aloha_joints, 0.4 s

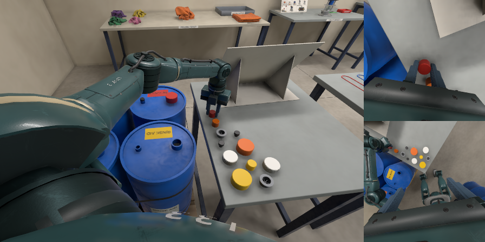R joints 151 -11 -131 50 -15 103 -135, 414 46 478, 0 0 -100, 0 -100 0, 110. L joints 81 31 -98 49 93 -76 32, 603 303 17, 0 0 -100, 25 -97 0, 30. Torso joints 418. Base. Head 40 44. Camera 92 53 500, 55 46 -69, 64 -77 0
[1.417, 0.550, -1.710, 0.857, 1.620, -1.321, 0.564, 0.27, 2.641, -0.194, -2.286, 0.868, -0.260, 1.791, -2.356, 1.00, 0.418, 0.000, 0.000, 0.000, 0.698, 0.767]

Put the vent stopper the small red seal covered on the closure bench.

[1.415, 0.553, -1.710, 0.860, 1.619, -1.317, 0.565, 0.37, 2.641, -0.194, -2.286, 0.867, -0.260, 1.792, -2.357, 1.00, 0.418, 0.000, 0.000, 0.000, 0.697, 0.767]
